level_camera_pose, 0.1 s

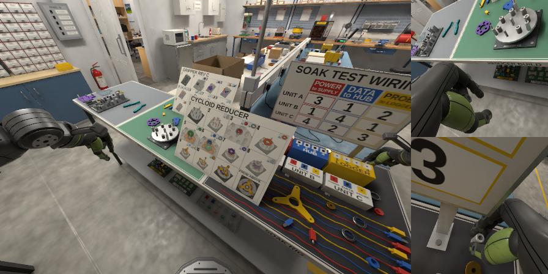R 717 491 378, -16 97 16, 72 1 69, 7, tips 15 36 124, 24 57 126, 6 60 125, -9 41 60, -21 40 54. L -345 366 327, 0 100 1, 13 1 -99, 12, tips 15 -28 125, 15 -66 126, 6 -44 74, -10 -40 66, -21 -39 59. Base. Head 0 41. Camera 1397, 0 66 75, 100 0 0
R679623344484597516572501569007t500500500i500500500m500500500r500500500l500500500 L414592332500600501513501401012t500500500i500500500m500500500r500500500l500500500 B500500500 E500500

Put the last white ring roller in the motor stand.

R679615341483597515568501573000t500506498i500497499m500496499r499501499l500501499 L414592332500600501513501401011m500500499 E501500
